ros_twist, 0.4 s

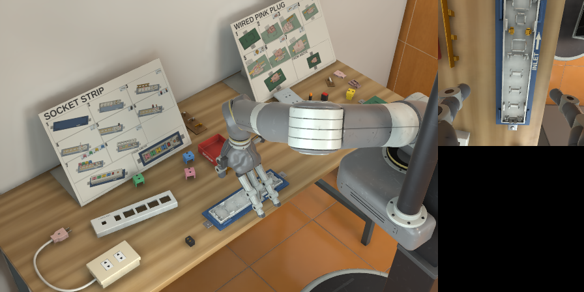R 395 289 63, -1 -1 -100, -100 -9 1, 129, tips 0 -78 176, 30 125 156, 0 74 178, -30 125 156. Base. Camera -527 1008 1318, 60 -42 -68, -58 -82 0

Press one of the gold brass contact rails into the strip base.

twist: {linear: {x: 0.041, y: -0.065, z: 0.006}, angular: {x: 0.00, y: 0.00, z: -0.02}}
gripper: {position: 0.101}
thumb: {thumb_x: 0.000, thumb_y: 0.018, thumb_z: 0.002}
index: {index_x: 0.000, index_y: 0.000, index_z: 0.000}
middle: {middle_x: 0.000, middle_y: -0.035, middle_z: 0.001}
ring: {ring_x: 0.000, ring_y: 0.000, ring_z: 0.000}
cmd_vel: {linear: {x: 0.000, y: 0.000}, angular: {z: 0.000}}
